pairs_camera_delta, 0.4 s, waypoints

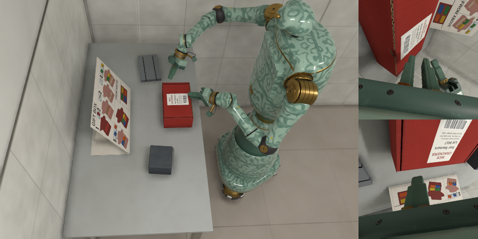R -47 -228 1779, -39 81 44, 46 58 -67, 0. L 64 -127 1749, -84 -15 53, -40 -50 -77, 14. Base. Camera 2352, 5 -56 -83

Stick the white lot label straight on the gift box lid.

R: position x=-1 y=+0 z=+1 | L: position x=-68 y=-5 z=-5 rotation rx=-6.9 ry=+10.4 rz=-7.5 grip=-6 | base forward=+0 left=+0 turn_left=+0.0
